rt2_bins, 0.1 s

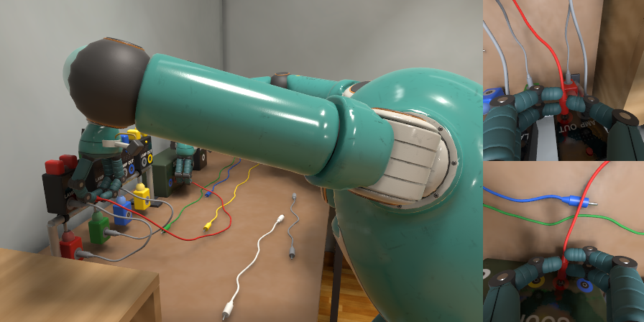R 583 -271 30, 6 1 -100, -18 98 -1, 3, tips 0 -11 129, 12 9 130, -12 9 130. L 585 142 137, 11 18 -98, 9 98 19, 3, tips 0 11 129, 12 -9 129, -12 -9 131. Base. Camera 147 709 414, 25 -92 -29, -97 -26 0

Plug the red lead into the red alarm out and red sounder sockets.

0 130 128 129 128 128 128 255 128 130 126 128 126 127 128 126 127 130 128 128 128 128 128 255 128 126 126 128 129 127 128 129 127 128 128 128
